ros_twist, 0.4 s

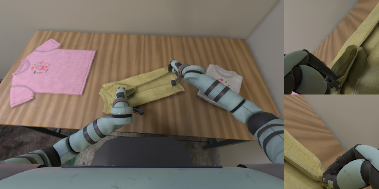R 559 -162 29, 29 12 -95, 90 29 31, 0, tips 14 39 102, 16 46 105, 4 43 104. L 389 97 34, 29 11 -95, -93 -19 -31, 0, tips 13 -38 102, 15 -48 105, 3 -45 103. Base. Head 0 58. Camera 96 -1 609, 47 0 -88, 0 -100 0

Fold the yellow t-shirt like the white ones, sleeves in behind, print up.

right_twist: {linear: {x: -0.002, y: -0.002, z: -0.001}, angular: {x: -0.01, y: -0.02, z: -0.01}}
right_gripper: {position: 0.000}
right_thumb: {thumb_x: 0.000, thumb_y: 0.000, thumb_z: 0.000}
right_index: {index_x: 0.000, index_y: 0.000, index_z: 0.000}
right_middle: {middle_x: 0.000, middle_y: 0.000, middle_z: 0.000}
left_twist: {linear: {x: 0.000, y: 0.000, z: 0.000}, angular: {x: 0.00, y: 0.00, z: 0.00}}
left_gripper: {position: 0.000}
left_thumb: {thumb_x: 0.000, thumb_y: 0.000, thumb_z: 0.000}
left_index: {index_x: 0.000, index_y: 0.000, index_z: 0.000}
left_middle: {middle_x: 0.000, middle_y: 0.000, middle_z: 0.000}
cmd_vel: {linear: {x: 0.000, y: 0.000}, angular: {z: 0.000}}
head: {pan: 0.00, tilt: 0.00}
